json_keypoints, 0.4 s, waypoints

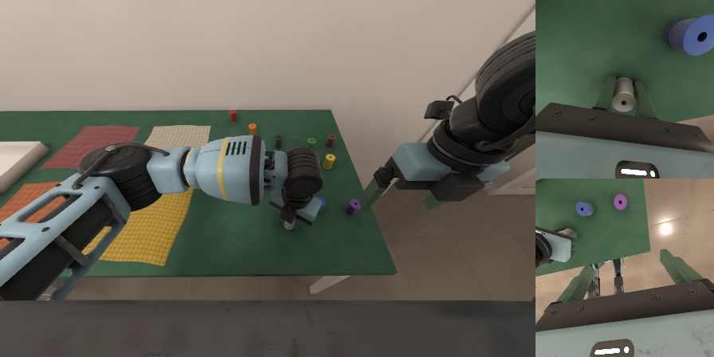R 362 -236 200, 0 0 -100, 0 -100 0, 110. L 412 -63 16, 0 0 -100, -52 -85 0, 30. Base. Head 0 52. Camera 198 0 479, 62 0 -79, 0 -100 0
{"right": {"points": [361.9, -235.7, 319.9, 362.0, -170.7, 200.0, 362.0, -300.7, 199.9]}, "left": {"points": [412.6, -63.3, 136.0, 399.5, -84.5, 16.0, 425.4, -41.8, 16.1]}, "base": [0.0, 0.0, 0.000], "head": [0.001, 0.906]}

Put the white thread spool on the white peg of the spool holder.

{"right": {"points": [361.9, -235.8, 319.9, 362.0, -170.8, 199.9, 362.0, -300.8, 199.9]}, "left": {"points": [412.4, -63.3, 146.1, 400.0, -83.4, 26.1, 424.6, -42.9, 26.1]}, "base": [0.1, 0.1, 0.000]}
